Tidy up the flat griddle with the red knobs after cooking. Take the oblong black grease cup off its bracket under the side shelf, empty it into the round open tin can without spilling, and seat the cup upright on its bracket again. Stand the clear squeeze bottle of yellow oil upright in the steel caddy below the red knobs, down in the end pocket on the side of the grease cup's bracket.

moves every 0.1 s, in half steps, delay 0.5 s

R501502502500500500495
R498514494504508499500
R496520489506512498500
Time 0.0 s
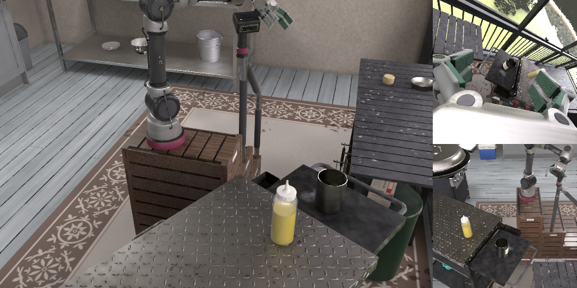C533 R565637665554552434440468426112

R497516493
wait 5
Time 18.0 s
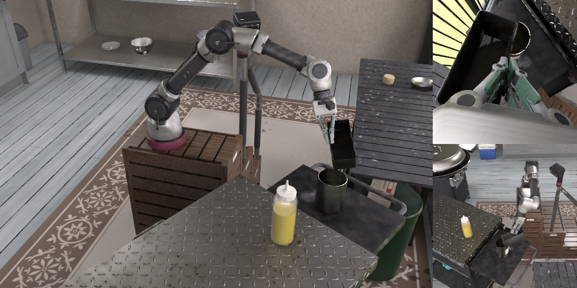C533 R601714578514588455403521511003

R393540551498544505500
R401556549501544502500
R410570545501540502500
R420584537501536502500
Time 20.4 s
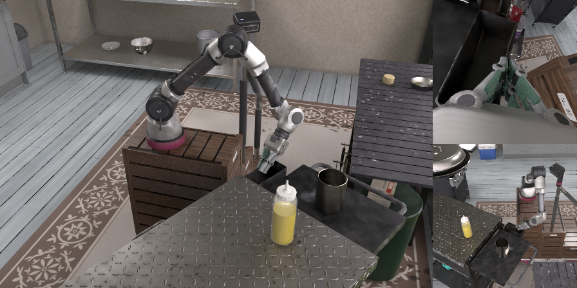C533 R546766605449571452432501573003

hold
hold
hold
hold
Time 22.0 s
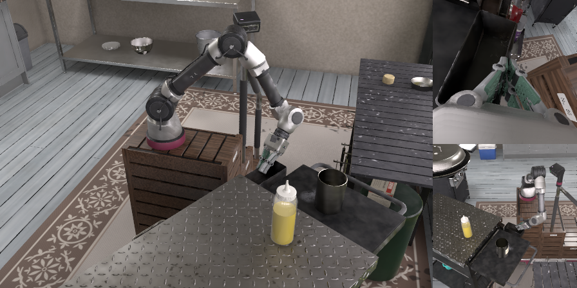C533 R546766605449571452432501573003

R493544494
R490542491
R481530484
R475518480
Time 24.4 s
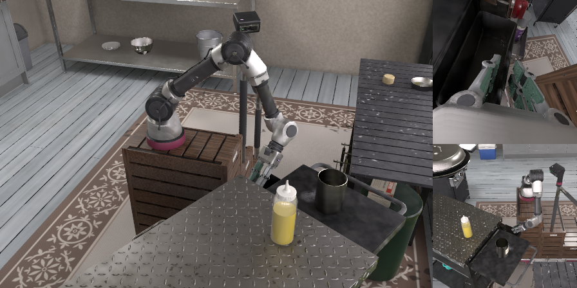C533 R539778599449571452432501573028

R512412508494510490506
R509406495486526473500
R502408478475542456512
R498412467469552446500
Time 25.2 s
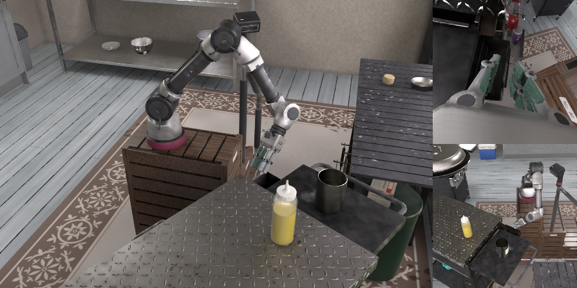C533 R542757599453574452443515580038

R494434451482564441510
R495440448486564441500
R495446446489564442512
R494448445491564442500
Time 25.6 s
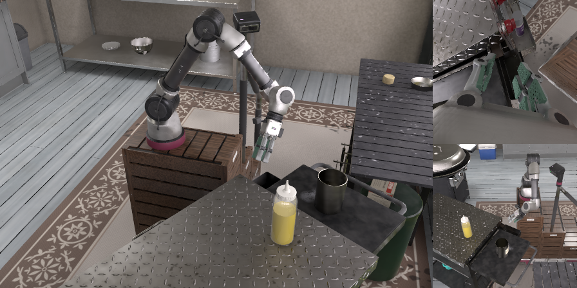C533 R542740591467581452491548587051

R494448445492564441512
R494448445492564441500
R493448443492564441509
R493452443494566440500
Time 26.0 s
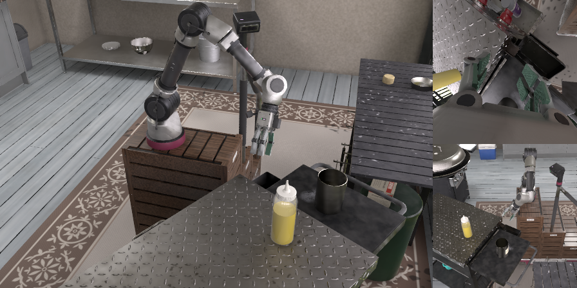C533 R541727580481586453550550571070

R492458441499566441506
R494466440504566443500
R494472438508566443500
R494482438513564444500
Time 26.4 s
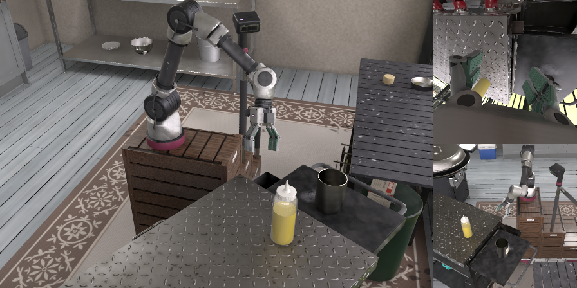C533 R540717568496589454591522534093

R493488436517564442500
R492494435521564443500
R492496435524562444503
R492500435525560443503
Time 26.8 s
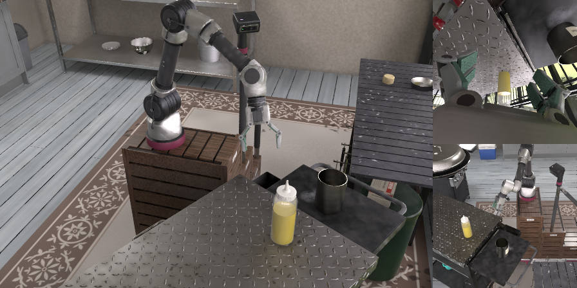C533 R538708555511587452597481487104

R492500435525560443503
R491502431528562444500
R489504427531560446500
R490508423535558446500
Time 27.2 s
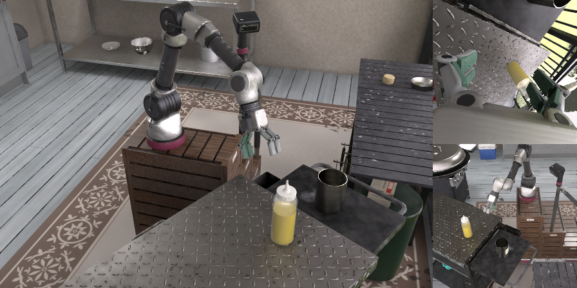C533 R537706541525586455566451443104

R490508423537558445500
R491510420539556446500
R490510423539550451500
R491510437532538460500
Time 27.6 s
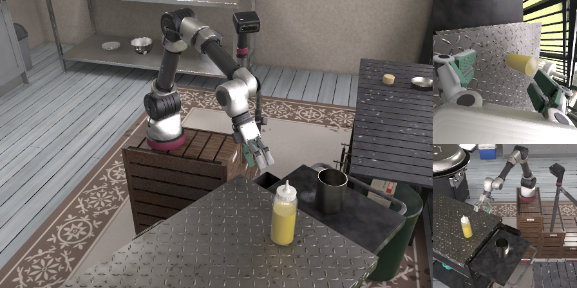C533 R536706527539581457512449415107

R494506457522526472500
R497504480511514485500
hold
hold
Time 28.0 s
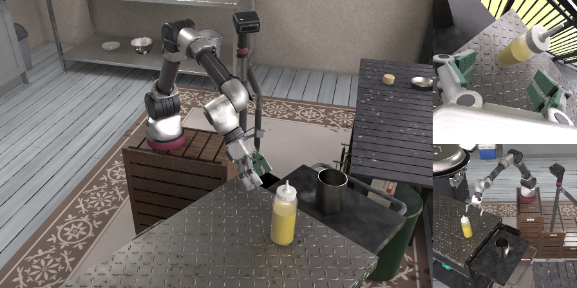C533 R534708510552575459460479411107

hold
hold
R516510496
R532520490500500500496
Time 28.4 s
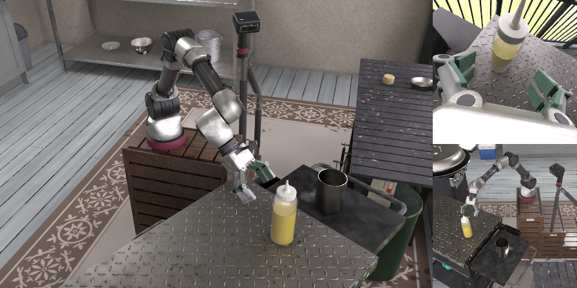C533 R533710502558571461444500417107

R550528481
R555528477500500500490
R556526474
R553522476497500499495
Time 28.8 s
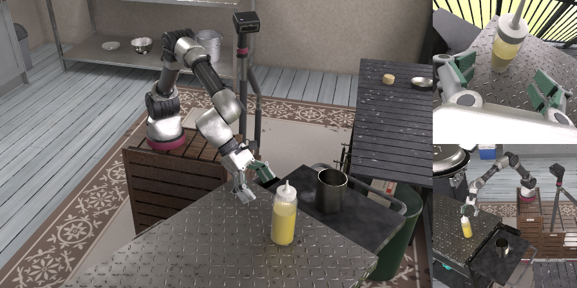C533 R533710502558571460444500417107

R541516478
R530512482
R516506492500500500500
hold
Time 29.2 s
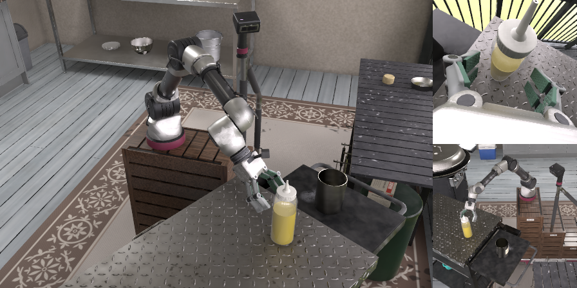C533 R543715497558572461444500417097

hold
R497498503499500498474
hold
hold
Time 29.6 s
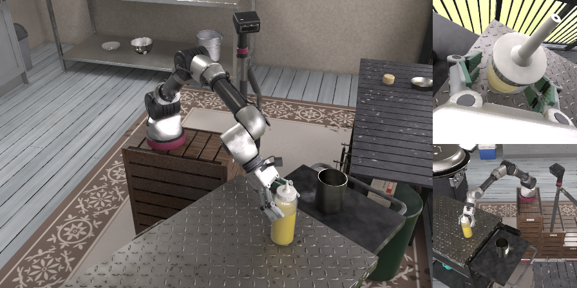C533 R551718492558571460444500417092

hold
hold
R499500503
hold
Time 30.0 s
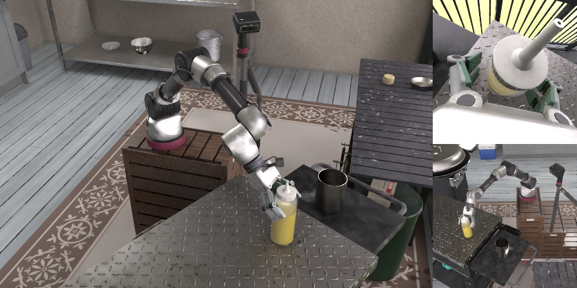C533 R552718492558571461444500417092

hold
R499478503
R499456503
R499442503
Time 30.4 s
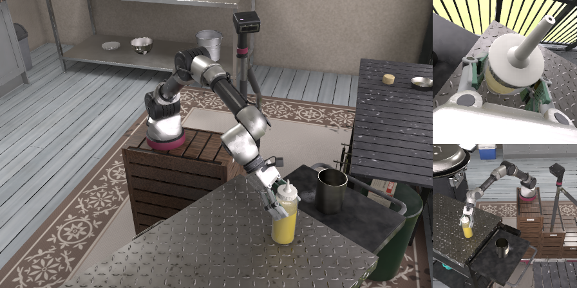C533 R552718492558571461444500417069

R497450503
R497468503
hold
R499496503
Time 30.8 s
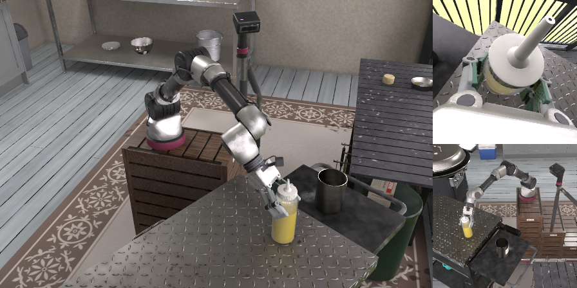C533 R552716492558571461444501417069

hold
R496496506
R484498521
R470496539498498501500
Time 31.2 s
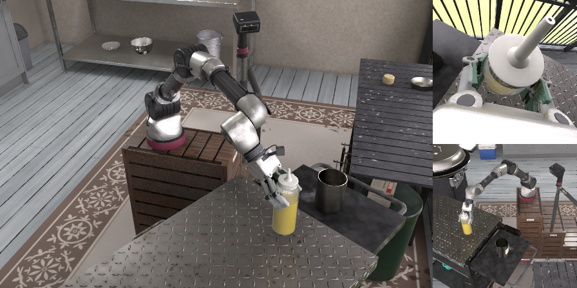C533 R552708492558571461444500417069

R453496563500494500500
R439496581500492500500
R429498594500492500500
R425498601501492502500
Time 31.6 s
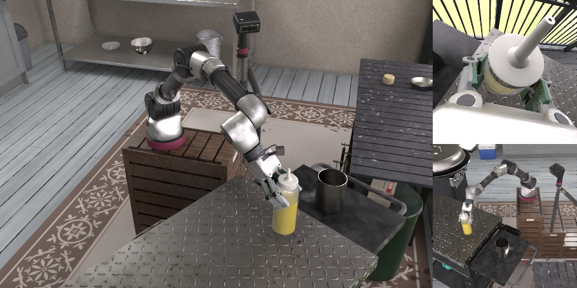C533 R552708493558571461444500417069

R424498604501492502500
R424498604501492502500
R422500605502492499500
R422500605502490499500
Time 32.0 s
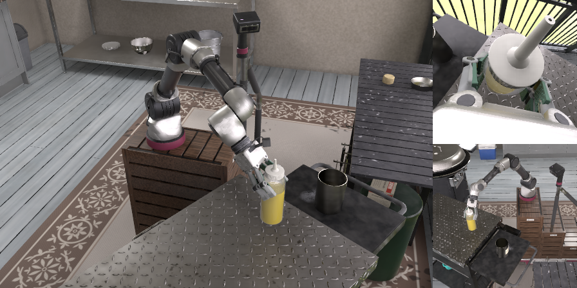C533 R542708506560571462447500415069

R422498605503490501500
R424498604501492502500
R424500604501494502500
R424500604501492502500
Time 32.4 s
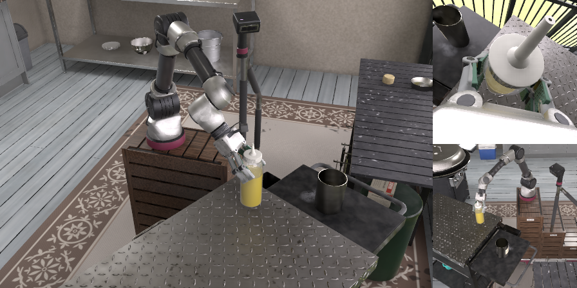C533 R526708527561571465451499413069

R423500602503492501500
R425502601502492499500
R432512590500494500500
R441528576498496501500
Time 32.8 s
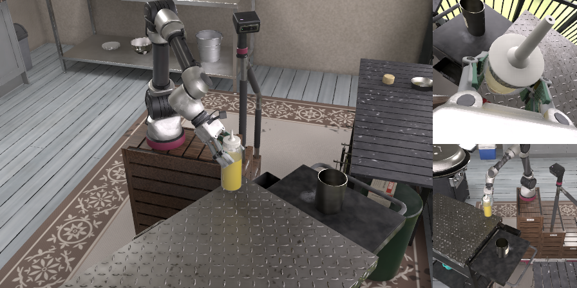C533 R511708548563570468456499410069

R456556558497496497500
R467582543496496495500
R474604527493498494500
R480616520493498494500
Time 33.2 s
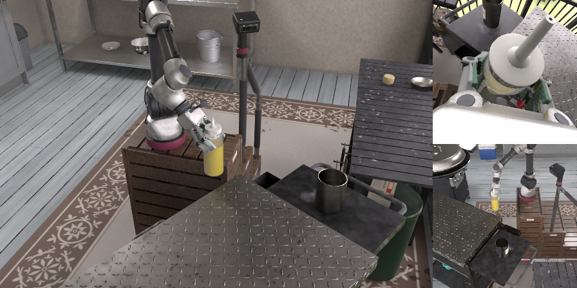C533 R496708568565570471460500408069

R488622513493498494500
R492624507493498494500
R494624507493498492500
R494622507493498492500
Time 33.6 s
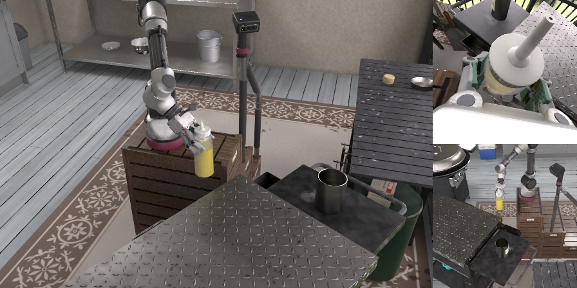C533 R487721579568567470462498407069

R495614508493500492500
R497602508493500494500
R498578507496498495500
R500554504499498496500
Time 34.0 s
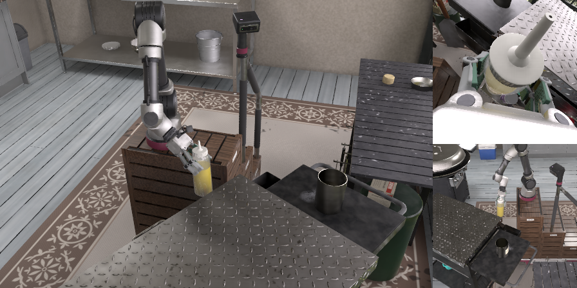C533 R485745581571562467462494408069

R500526504
hold
hold
R501500502
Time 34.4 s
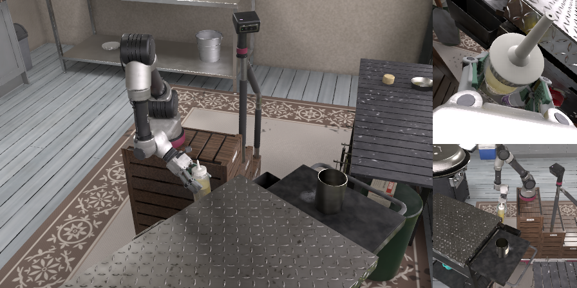C533 R484767582574556463461490408069

R501504502
R503520501499500498500
R506538500497500497500
R507556497499500496500
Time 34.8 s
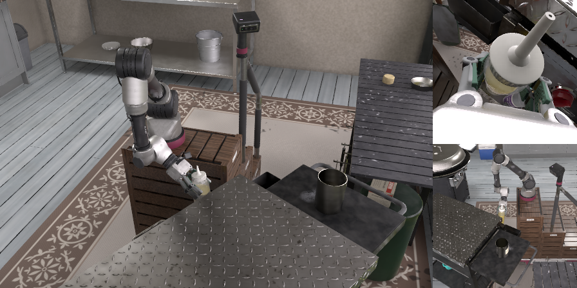C533 R484772582575555463462491408069

R509566496499500496500
R509570496499498496500
R510568498499498496500
R507564497499500496500
